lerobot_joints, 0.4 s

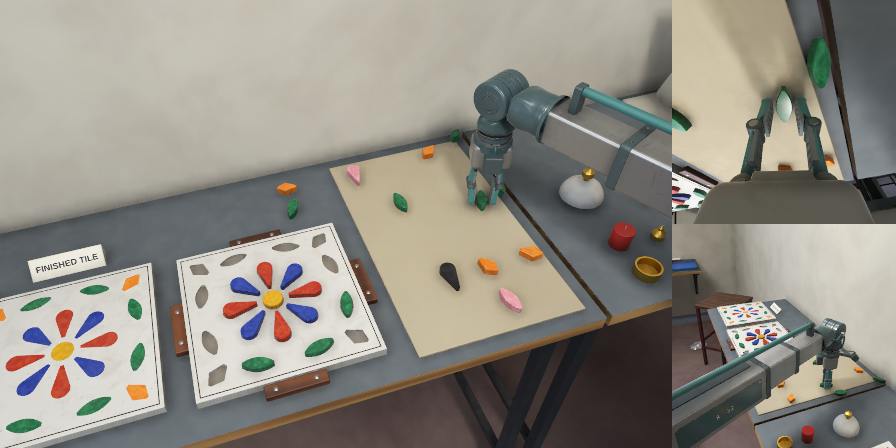R joints -14 91 100 104 0 -91 47, 694 162 27, 0 0 -100, -54 -84 0, 29. Torso joints 557. Base. Camera 69 776 780, 65 -30 -70, -46 -89 -4
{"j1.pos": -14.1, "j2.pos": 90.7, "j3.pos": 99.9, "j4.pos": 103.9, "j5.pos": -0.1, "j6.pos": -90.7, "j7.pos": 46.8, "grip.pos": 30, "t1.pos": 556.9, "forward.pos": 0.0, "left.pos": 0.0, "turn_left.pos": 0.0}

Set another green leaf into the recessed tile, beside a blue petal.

{"j1.pos": -14.1, "j2.pos": 90.7, "j3.pos": 100.0, "j4.pos": 104.0, "j5.pos": -0.1, "j6.pos": -90.7, "j7.pos": 46.8, "grip.pos": 13, "t1.pos": 556.9, "forward.pos": 0.0, "left.pos": 0.0, "turn_left.pos": 0.0}
